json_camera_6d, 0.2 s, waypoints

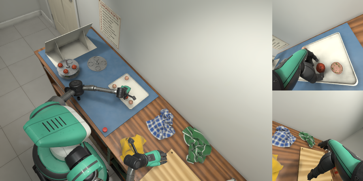R 97 374 1025, 10 45 89, 95 -29 5, 96, tips 15 -12 123, 21 106 124, 4 106 125, -13 107 122, -28 104 102. L -79 41 1493, -12 51 85, -39 76 -52, 29, tips 15 -17 125, 15 -77 125, 6 -44 74, -10 -40 66, -22 -39 59. Base. Camera 1354, 13 -51 -85
{"right": {"position": [0.097, 0.374, 1.025], "rotation": [-0.281, -0.840, 0.463, 0.955, -0.295, 0.045], "gripper": 0.096, "thumb": [0.015, -0.012, 0.123], "index": [0.021, 0.106, 0.124], "middle": [0.004, 0.106, 0.125], "ring": [-0.013, 0.107, 0.122], "little": [-0.028, 0.104, 0.102]}, "left": {"position": [-0.079, 0.041, 1.493], "rotation": [0.912, 0.397, -0.107, -0.392, 0.762, -0.516], "gripper": 0.029, "thumb": [0.015, -0.017, 0.125], "index": [0.015, -0.077, 0.125], "middle": [0.006, -0.044, 0.074], "ring": [-0.010, -0.040, 0.066], "little": [-0.022, -0.039, 0.059]}, "base": [0.000, 0.000, 0.000]}

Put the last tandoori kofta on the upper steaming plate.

{"right": {"position": [0.096, 0.374, 1.025], "rotation": [-0.281, -0.840, 0.463, 0.954, -0.295, 0.045], "gripper": 0.096, "thumb": [0.015, -0.012, 0.123], "index": [0.021, 0.106, 0.124], "middle": [0.004, 0.106, 0.125], "ring": [-0.013, 0.107, 0.122], "little": [-0.028, 0.104, 0.102]}, "left": {"position": [-0.080, 0.047, 1.502], "rotation": [0.912, 0.396, -0.109, -0.393, 0.766, -0.509], "gripper": 0.022, "thumb": [0.015, -0.022, 0.125], "index": [0.015, -0.072, 0.125], "middle": [0.006, -0.044, 0.074], "ring": [-0.010, -0.040, 0.066], "little": [-0.022, -0.039, 0.059]}, "base": [0.000, 0.000, 0.000]}
